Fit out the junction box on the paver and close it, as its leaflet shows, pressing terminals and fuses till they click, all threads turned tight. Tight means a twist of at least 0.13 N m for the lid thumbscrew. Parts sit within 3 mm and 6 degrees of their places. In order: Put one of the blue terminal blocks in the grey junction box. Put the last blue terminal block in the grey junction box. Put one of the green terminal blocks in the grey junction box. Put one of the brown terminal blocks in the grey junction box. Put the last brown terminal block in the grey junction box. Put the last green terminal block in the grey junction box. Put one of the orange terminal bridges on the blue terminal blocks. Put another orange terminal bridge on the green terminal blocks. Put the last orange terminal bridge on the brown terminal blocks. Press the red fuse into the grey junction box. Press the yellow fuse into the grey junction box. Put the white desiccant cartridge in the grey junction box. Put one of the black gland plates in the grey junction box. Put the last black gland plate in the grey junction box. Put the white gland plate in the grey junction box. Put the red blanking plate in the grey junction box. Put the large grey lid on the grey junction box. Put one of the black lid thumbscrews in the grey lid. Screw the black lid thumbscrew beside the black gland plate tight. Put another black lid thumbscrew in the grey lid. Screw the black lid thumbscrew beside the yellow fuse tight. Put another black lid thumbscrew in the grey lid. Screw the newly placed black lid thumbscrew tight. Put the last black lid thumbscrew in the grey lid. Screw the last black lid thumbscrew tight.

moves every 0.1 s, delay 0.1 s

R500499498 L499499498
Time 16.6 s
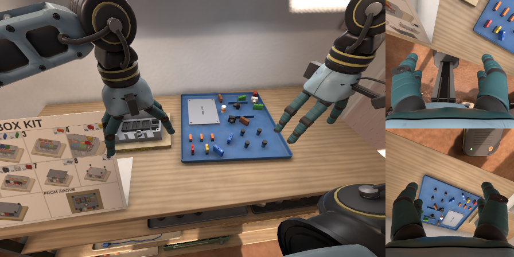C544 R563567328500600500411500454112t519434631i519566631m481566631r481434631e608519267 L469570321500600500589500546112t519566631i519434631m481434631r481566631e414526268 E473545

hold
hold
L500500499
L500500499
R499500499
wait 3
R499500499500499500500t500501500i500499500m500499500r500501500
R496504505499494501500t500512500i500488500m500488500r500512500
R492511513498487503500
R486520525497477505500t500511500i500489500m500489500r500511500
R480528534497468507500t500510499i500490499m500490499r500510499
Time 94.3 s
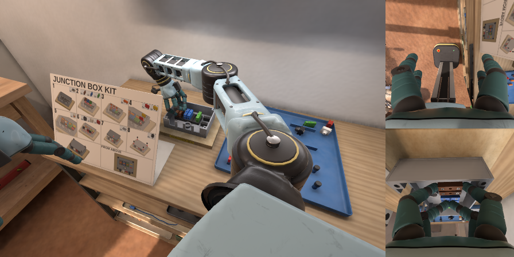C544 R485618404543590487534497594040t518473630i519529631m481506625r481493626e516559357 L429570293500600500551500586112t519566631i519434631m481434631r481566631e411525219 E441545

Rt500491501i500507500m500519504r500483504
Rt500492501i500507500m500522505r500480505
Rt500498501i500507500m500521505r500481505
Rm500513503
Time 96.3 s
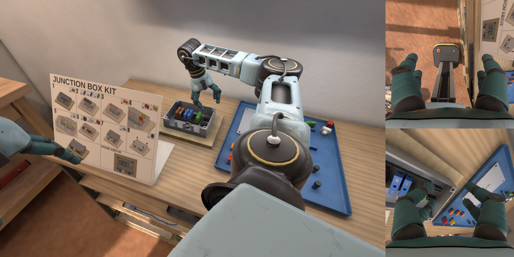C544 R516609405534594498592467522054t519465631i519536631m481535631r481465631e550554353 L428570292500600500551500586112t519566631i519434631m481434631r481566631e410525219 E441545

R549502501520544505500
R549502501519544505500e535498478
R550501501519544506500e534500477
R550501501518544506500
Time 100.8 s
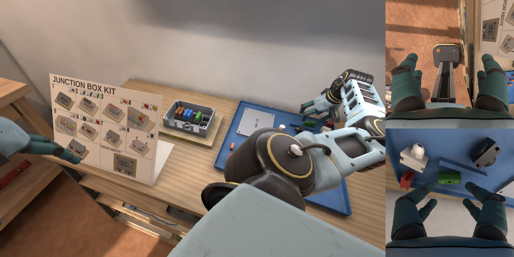C544 R626622398502594534400500507054t519465631i519535631m481535631r481465631e587568313 L428569293500600500551500586112t519566631i519434631m481434631r481566631e410526219 E441545

R500508498
hold
hold
Rt500506500i500494500m500494500r500506500
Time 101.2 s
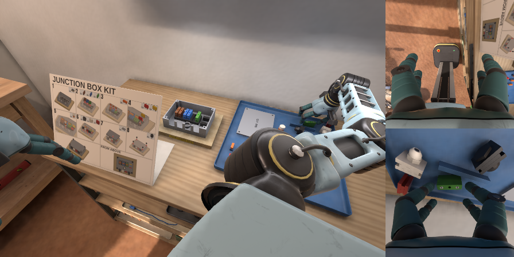C544 R626625398502594534400500507054t519465631i519535631m481535631r481465631e587569313 L428569293500600500551500586112t519566631i519434631m481434631r481566631e410526219 E441545

R500499499t500504500r500505500
Rt500515497i500477495m500477495r500523495
Rt500505500i500495500m500495500r500505500
Rt500499500i500501500m500497500r500504500
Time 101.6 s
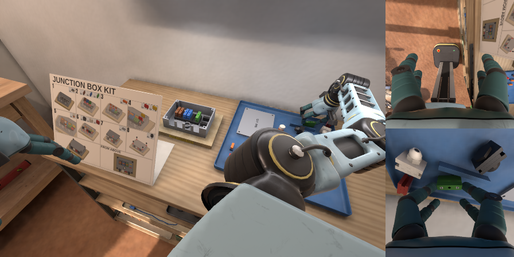C544 R627625398502594534400500507039t519472630i519527631m481523630r481477630e587569313 L428569293500600500551500586112t519566631i519434631m481434631r481566631e410526219 E441545

Rt500512497i500481494m500487496r500512496
Rt500525491i500462483m500468485r500531485
Rt500531487i500455475m500461477r500539478
Rt500527489i500459479m500475485r500524486
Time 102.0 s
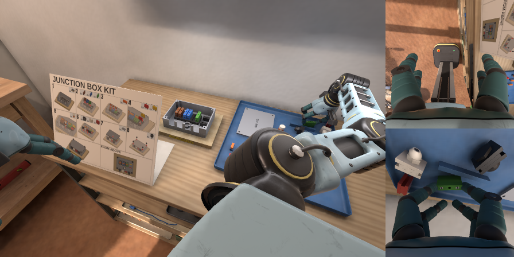C544 R626625398502594534400500507037t519473630i519527631m481506625r481494624e587569313 L428569293500600500551500586112t519566631i519434631m481434631r481566631e410526219 E441545

Rt500525492i500463483m500487493r500512494
Rt500519495i500469489m500493498r500506498
Rt500516497i500473492m500497500r500502501
Rt500514497i500477493m500500501r500499501
Rt500511498i500481495m500504502r500496502
Rt500509499i500485497m500507503r500493503
R500498498t500510498i500483495m500504501r500496501
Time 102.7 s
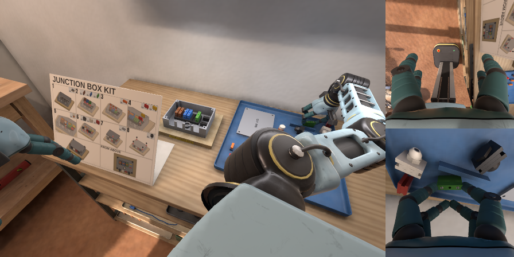C544 R626625398502594534400500507038t519473630i519527631m481507626r481492626e587569313 L428569293500600500551500586112t519566631i519434631m481434631r481566631e410526219 E441545

R500492498t500521494i500467487m500488494r500512494
R499483499t500532486i500453473m500472480r500529481
R496470500500499500500t500535483i500450468m500470477r500531478
R490459502500498500500t500536483i500449467m500473480
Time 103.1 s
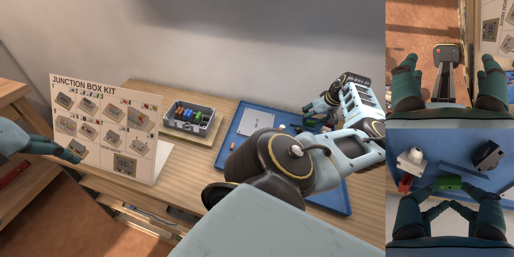C544 R626623398502594534400500507037t519474630i519527631m481505625r481495625e587568313 L428569293500600500551500586112t519566631i519434631m481434631r481566631e410526219 E441545

R475453506499492499500
R457452511498486499500
R439460515497480499500e500488505
R427470518496478499500
